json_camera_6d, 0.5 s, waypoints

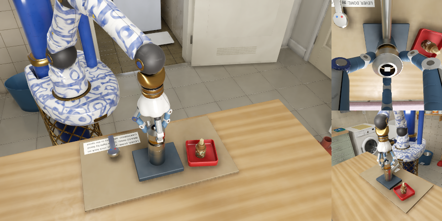R -31 61 857, 3 74 67, 97 14 -19, 48, tips 0 -31 146, 29 17 147, -27 16 146. Camera 781, -1 -75 -67
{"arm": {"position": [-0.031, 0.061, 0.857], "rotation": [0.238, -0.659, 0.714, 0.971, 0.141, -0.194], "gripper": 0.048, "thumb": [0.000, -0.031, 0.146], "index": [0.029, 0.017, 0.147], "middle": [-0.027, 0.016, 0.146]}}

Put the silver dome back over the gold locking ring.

{"arm": {"position": [-0.031, 0.078, 0.872], "rotation": [0.252, -0.656, 0.711, 0.967, 0.152, -0.203], "gripper": 0.033, "thumb": [0.000, 0.001, 0.131], "index": [-0.009, -0.005, 0.122], "middle": [0.010, -0.005, 0.121]}}
